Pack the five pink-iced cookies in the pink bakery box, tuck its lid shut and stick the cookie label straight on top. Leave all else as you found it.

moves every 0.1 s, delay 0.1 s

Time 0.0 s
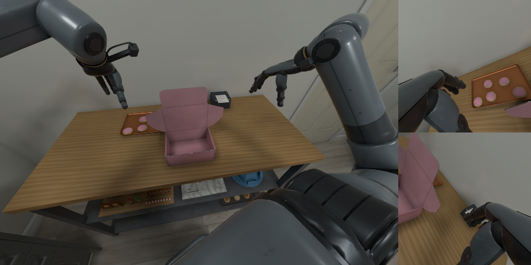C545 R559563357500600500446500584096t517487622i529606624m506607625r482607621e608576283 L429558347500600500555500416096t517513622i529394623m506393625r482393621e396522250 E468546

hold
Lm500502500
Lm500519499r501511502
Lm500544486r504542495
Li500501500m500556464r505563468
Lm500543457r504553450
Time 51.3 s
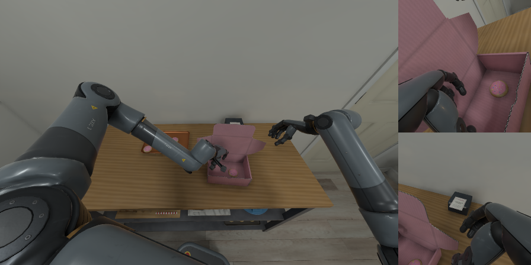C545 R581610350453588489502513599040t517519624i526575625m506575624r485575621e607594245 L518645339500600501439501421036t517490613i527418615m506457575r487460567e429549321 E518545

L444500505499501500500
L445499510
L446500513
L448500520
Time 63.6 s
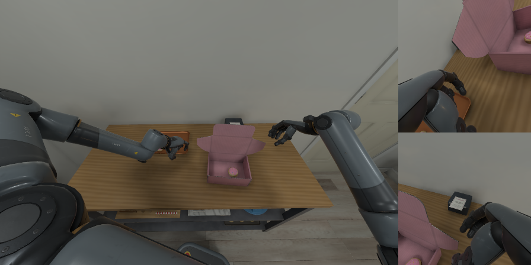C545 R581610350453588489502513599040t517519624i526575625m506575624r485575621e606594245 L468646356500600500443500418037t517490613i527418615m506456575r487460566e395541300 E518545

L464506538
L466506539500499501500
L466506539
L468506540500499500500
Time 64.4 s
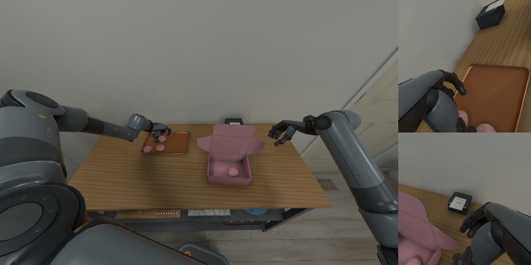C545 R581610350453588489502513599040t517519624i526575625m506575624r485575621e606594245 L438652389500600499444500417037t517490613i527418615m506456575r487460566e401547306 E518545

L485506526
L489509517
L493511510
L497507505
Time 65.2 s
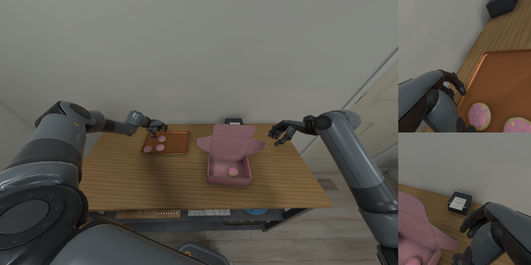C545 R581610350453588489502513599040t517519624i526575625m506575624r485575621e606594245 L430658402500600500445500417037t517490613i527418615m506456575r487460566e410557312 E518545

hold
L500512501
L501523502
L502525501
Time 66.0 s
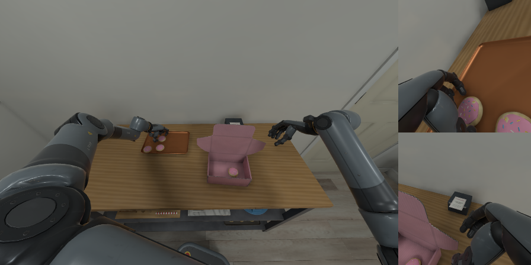C545 R581611350453588489502513599040t517519624i526575625m506575624r485575621e606594245 L430668402500600500445500416037t517490613i527418615m506456575r487460566e414567312 E518545

L500502500
hold
hold
L500504500t500494494i500505494
L500506500
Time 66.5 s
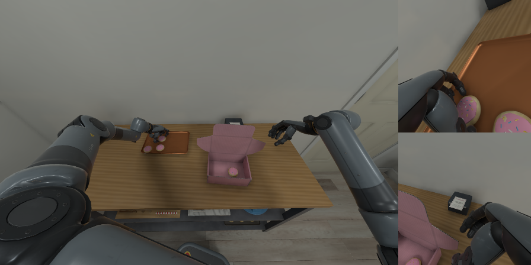C545 R581610350453588489502513599040t517519624i526575625m506575624r485575621e606594245 L430669402500600500445500416037t517490613i527418615m506456575r487460566e414569313 E518545

L500506500
L499504500t500501500i500499500
Lt500499501i500503501m500500499
Lt500497501i499504500m500500497r500500497
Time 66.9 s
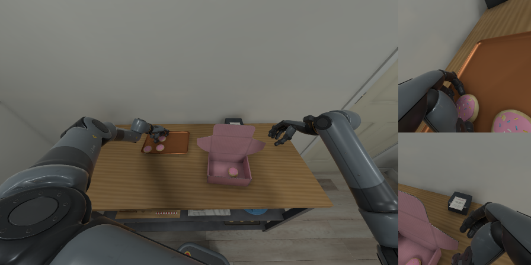C545 R581610350453588489502513599040t517519624i526575625m506575624r485575621e606594245 L431671402501600500445500416030t517485608i527421609m506456575r487460566e415570313 E518545

L500503500i500504500
Lt501496500i500504499m500500497r500500497
L499500500m500500497r500500497
L499497499m500500497
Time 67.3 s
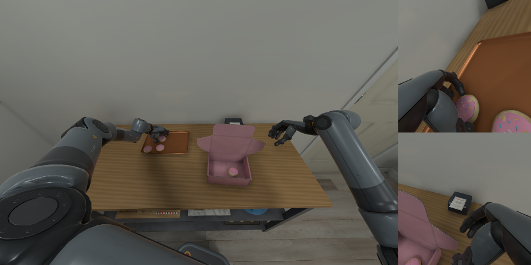C545 R581610350453588489502513599040t517519624i526575625m506575624r485575621e606594245 L430671403500600500446500416030t517486609i527422609m506456572r487460563e415570313 E518545

L500492500
L500487500t500495499i499504499m500500498r500499498
L500483500i499505499m500500497r500499498
L500482499
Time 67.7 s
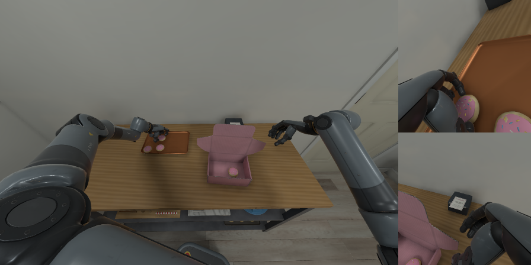C545 R581610350453588489502513599040t517519624i526575625m506575624r485575621e606594245 L431668402500600500445500416030t517485609i527422609m506456569r487459561e413567312 E518545

L500488500t501494499i500506498m500500497r500499498
L500496500
hold
Lm500499498r500499498
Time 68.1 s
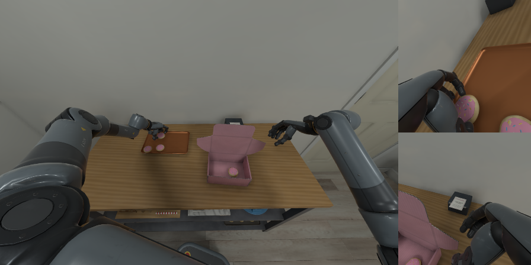C545 R581610350453588489502513599040t517519624i526575625m506575624r485575621e606594245 L430663402500600500445500416029t517485609i527423609m506456565r487458558e411562313 E518545

L500499499
L504492495
L509486490
L516486482
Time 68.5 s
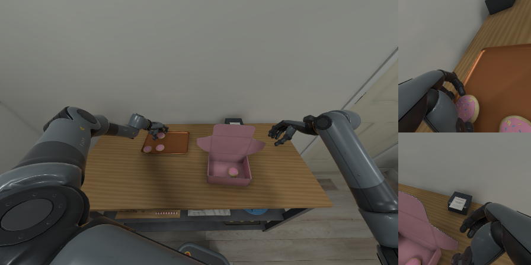C545 R581611350453588489502513599040t517519624i526575625m506575624r485575621e606594245 L431662401500600500445500416030t517485609i527423609m506455563r486457557e410560312 E518545

L521488474500501500500
L527488468
L532489463
L534488461499501500500
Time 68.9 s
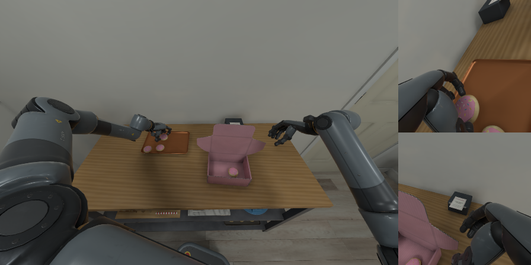C545 R581611350453588489502513599040t517519624i526575625m506575624r485575621e606594245 L440656391500600500445500417030t517485609i527423609m506455563r486457557e403551308 E518545

L534489459
L535489459
L535491458500501500500
L534491458500502500500e496493495
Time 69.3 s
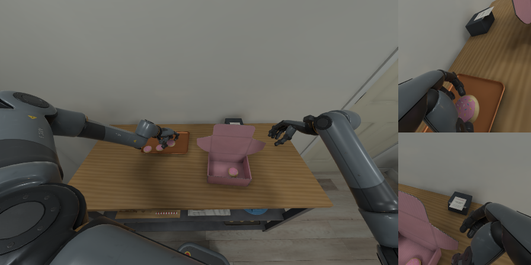C545 R581610350453588489502513599040t517519624i526575625m506575624r485575621e606594245 L455651374500600500444500417030t517485609i527423609m506455563r486457557e398545303 E518545

L533493457e499494498
L535494458
L537496460499501499500
L542497467
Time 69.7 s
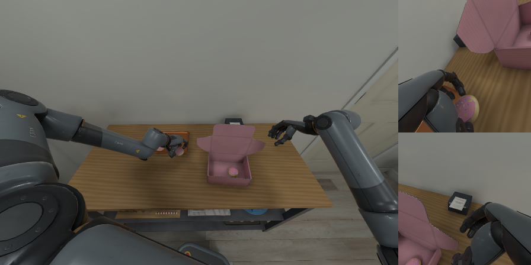C545 R581610350453588489502513599040t517519624i526575625m506575624r485575621e606594245 L470647356499600500443500418030t517485609i527423609m506455563r486457557e396543301 E518545

L547497475500501500500e522506520
L551497482500501500500
L553498487
L554498490500501500500
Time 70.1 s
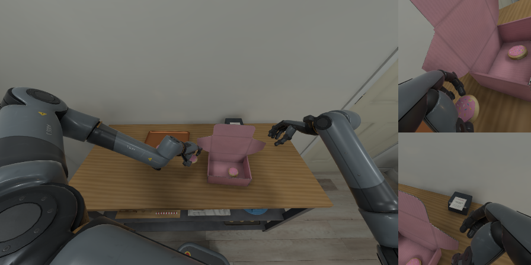C545 R581610350453588489502513599040t517519624i526575625m506575624r485575621e607594245 L490646345500600500442500419030t517485609i527423609m506455563r486457557e404546309 E518545

L554497493e543507523
L555496494500501500500e546506521
L554497495500501500500e546507517
L552497496e545506513
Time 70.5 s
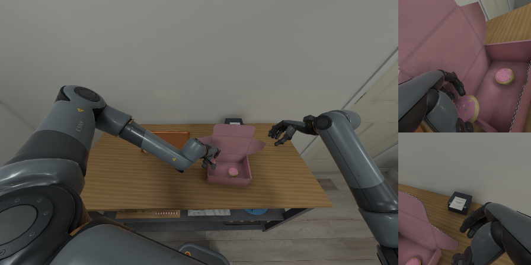C545 R581610350453588489502513599040t517519624i526575625m506575624r485575621e607594245 L514645341500600499441500419030t517485609i527423609m506455563r486457557e422550319 E518545

L548497497e542506509
L541497497500501500500e535506505
L533499497e530504503
L525501498501501499500e523504501
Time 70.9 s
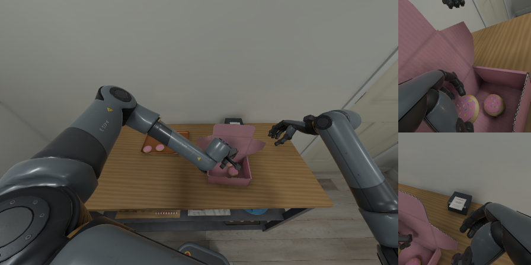C545 R581611350453588489502513599040t517519624i526575625m506575624r485575621e606594245 L534645340499600499440499420030t517485609i527423609m506455563r486457557e440552323 E518545

L519504499
L511502500
hold
hold
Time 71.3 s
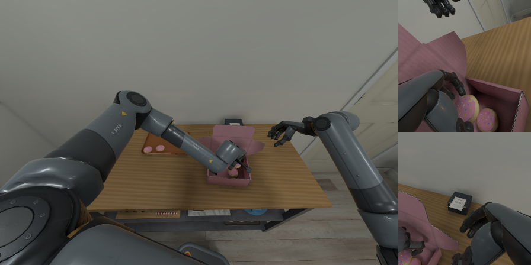C545 R581612350453588489502513599040t517519624i526575625m506575624r485575621e606595245 L543647340500600500439500420030t517485609i527423609m506455563r486457557e448555324 E518545

hold
hold
L499511500
L499523500
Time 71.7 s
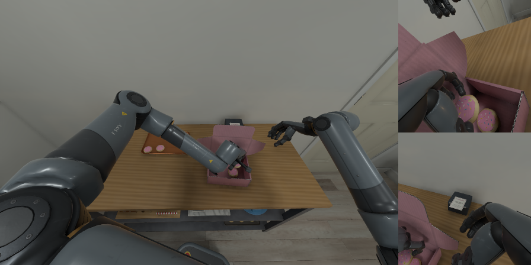C545 R581612350453588489502513599040t517519624i526575625m506575624r485575621e606595245 L543646340500600500440500420030t517485609i527423609m506455563r486457557e448555324 E518545

L500529500
L500528500e507517497
L499525500t502493499i499506499e506516497
L500521499
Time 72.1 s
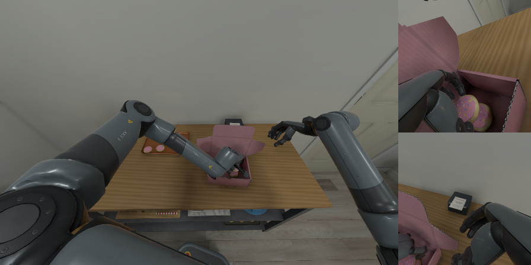C545 R581612350453588489502513599040t517519624i526575625m506575624r485575621e606595244 L543658340500600500440500420030t517485609i527423609m506455563r486457557e450563323 E518545

L500517499
L500513500
L499511500
L500508500
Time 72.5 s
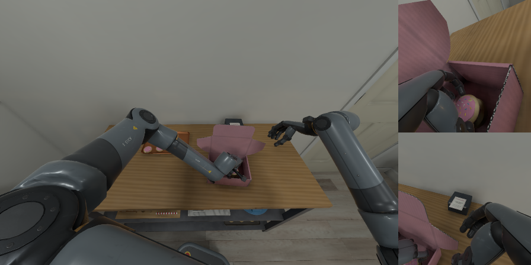C545 R581611350453588489502513599040t517519624i526575625m506575624r485575621e606594245 L543665340500600500440500420030t517485609i527422610m506455563r486457557e451569321 E518545

L500505500
hold
hold
hold
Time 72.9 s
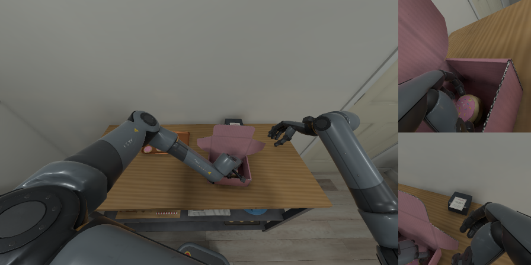C545 R581611350453588489502513599040t517519624i526575625m506575624r485575621e606594245 L543667340500600500440500420030t517485609i527423609m506455563r486457557e451570321 E518545

L500501500t501497500i500503500
L499500500t500499500i500500501
L500498500t500501501i500499501
L500496500t500502502i500498503
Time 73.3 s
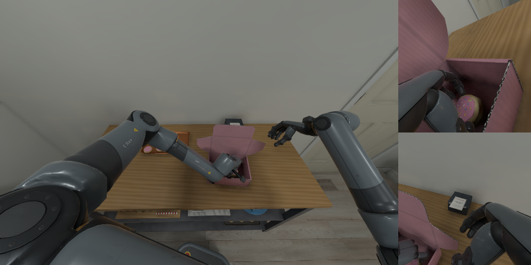C545 R581611350453588489502513599040t517519624i526575625m506575624r485575621e606594245 L543666340500600500440500420030t517485609i527422610m506455563r486457557e451570321 E518545

L500494500t500503504i500497504
L500492500i500497504m500501503r500501502
L499484500t500502503m500500506r500502506e498487503
L499475500500499500500t500502501i500499501m500500506r500503507e498478505
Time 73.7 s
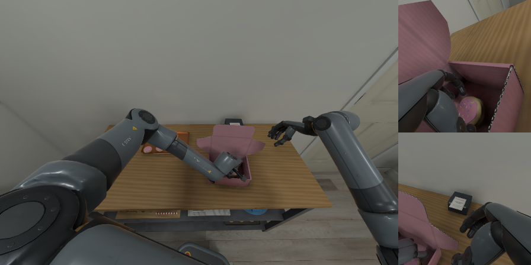C545 R581611350453588489502513599040t517519624i526575625m506575624r485575621e606594245 L543664340500600500440500420035t517488613i527419614m506456565r487458558e451569321 E518545

L500468500500497500500m500500506r500502506e497477505
L496467500500494501500t500501500m500500505r500501504e493479504
L481473500500489500500m500501505r500500503e484482503
L463482499500484500500
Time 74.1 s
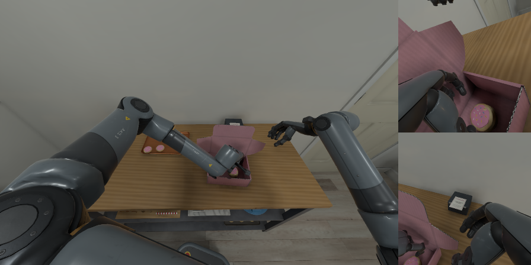C545 R581611350453588489502513599040t517519624i526575625m506575624r485575621e606594245 L541650340500600500445500416036t517490613i527418615m506456572r487460565e448560323 E518545

L453490499500482500500
L451494500500481501500
L451498499499481501500e470494495
L452499499499481500500
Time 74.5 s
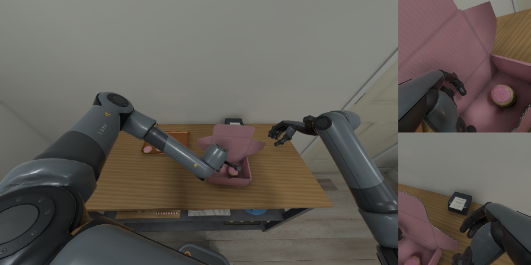C545 R581611350453588489502513599040t517519624i526575625m506575624r485575621e607594245 L522645339500600500469500405036t517490613i527418615m506456575r487460566e435556322 E518545

L451499501500481501500
L450500504500481501500e470497490
L451500507500481501500e473493490
L452501510500481501500e474493489
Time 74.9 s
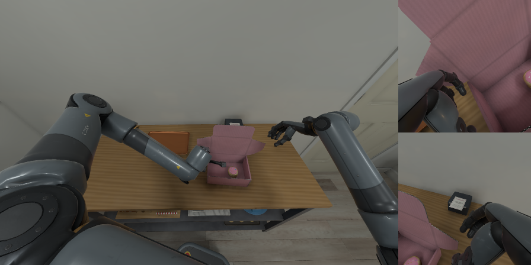C545 R581612350453588489502513599040t517519624i526575625m506575624r485575621e606595245 L501646340501600500497500400036t517490613i527418615m506456575r487460566e421555319 E518545

L453501513500481501500e475494488
L454501516500481500500e477494488
L456502521500481500500
L458503524500482501500
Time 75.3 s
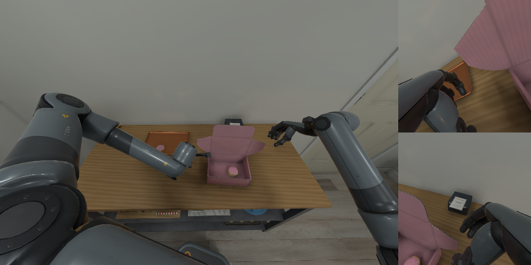C545 R581612350453588489502513599040t517519624i526575625m506575624r485575621e606594245 L480646346501600500526500403036t517490613i527418615m506456575r487460566e410551313 E518545

L460503527500482501500
L461503529500481500500e492495495
L462504529500481500500e495496497
L462504529500481501500e496499499
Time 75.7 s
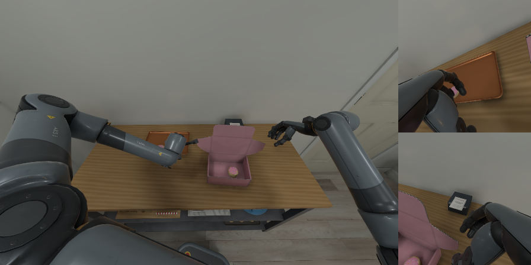C545 R581612350453588489502513599040t517519624i526575625m506575624r485575621e606595244 L463648358501600500552499414036t517490613i527418615m506456575r487460566e405550309 E518545

L462506529500482501500e498502500
L462508529501482500500e500504501
L463510527501482500500e503504502
L465511526500482501500
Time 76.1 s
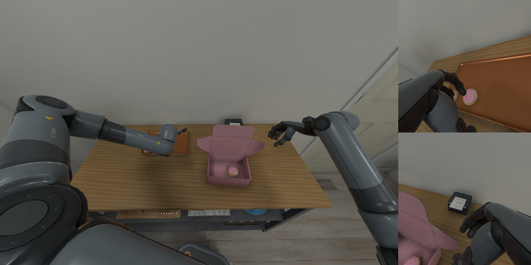C545 R581612350453588489502513599040t517519624i526575625m506575624r485575621e606595244 L446651370501600500573499432036t517490613i527418615m506456575r487460566e404550309 E518545

L470511522500485501500
L476511518500488500500
L483512512501491500500
L489513508501494501500
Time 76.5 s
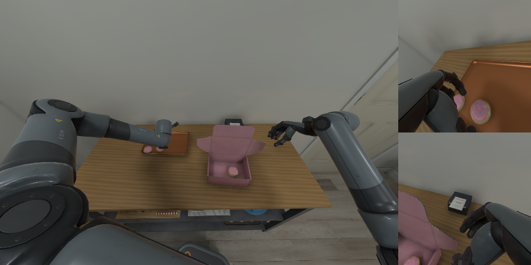C545 R581612350453588489502513599040t517519624i526575625m506575624r485575621e606595244 L434656379501600499586499449036t517490613i527418615m506456575r487460566e406554310 E518545

L495509503500497501500
L499502501500499500500
L500499500
hold
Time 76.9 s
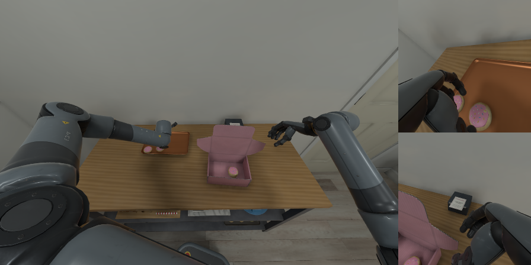C545 R581612350453588489502513599040t517519624i526575625m506575624r485575621e606595244 L432659380500600499588500453036t517490613i527418615m506456575r487460566e408557311 E518545

L500502500
L500511500
L501520500
L501521500
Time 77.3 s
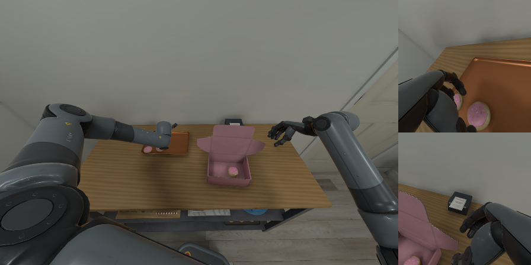C545 R581612350453588489502513599040t517519624i526575625m506575624r485575621e606595245 L432662380500600500588500453036t517490613i527418615m506456575r487460566e409558312 E518545

L501517501
L500513500e507506503
L500509500
L498505501
